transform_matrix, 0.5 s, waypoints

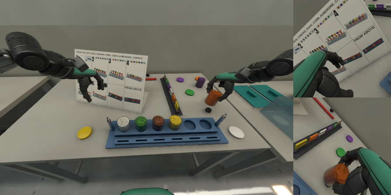R 484 -341 138, 1 -2 -100, 97 24 0, 45, tips 15 16 124, 24 76 125, 6 76 126, -10 42 56, -22 42 51. L 478 200 168, -1 0 -100, -97 26 1, 64, tips 15 -7 125, 24 -86 126, 6 -86 126, -10 -40 66, -22 -39 59. Base. Head -2 34. Camera 150 -4 436, 74 -3 -68, -4 -100 1
right matrix: -0.240 0.971 0.008 0.484 0.971 0.240 -0.015 -0.341 -0.017 0.004 -1.000 0.138; gripper: 0.045; thumb: 0.015 0.016 0.124; index: 0.024 0.076 0.125; middle: 0.006 0.076 0.126; ring: -0.010 0.042 0.056; little: -0.022 0.042 0.051
left matrix: -0.261 -0.965 -0.009 0.478 -0.965 0.261 -0.001 0.200 0.003 0.008 -1.000 0.168; gripper: 0.064; thumb: 0.015 -0.007 0.125; index: 0.024 -0.086 0.126; middle: 0.006 -0.086 0.126; ring: -0.010 -0.040 0.066; little: -0.022 -0.039 0.059
base: 0.000 0.000 0.000
head: -0.040 0.602

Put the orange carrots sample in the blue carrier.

right matrix: -0.689 0.724 0.004 0.393 0.724 0.689 -0.001 -0.293 -0.004 0.002 -1.000 0.119; gripper: 0.030; thumb: 0.015 0.034 0.121; index: 0.023 0.066 0.124; middle: 0.006 0.066 0.123; ring: -0.011 0.044 0.055; little: -0.022 0.042 0.050
left matrix: -0.261 -0.965 -0.008 0.478 -0.965 0.261 0.000 0.200 0.002 0.008 -1.000 0.168
head: -0.038 0.600
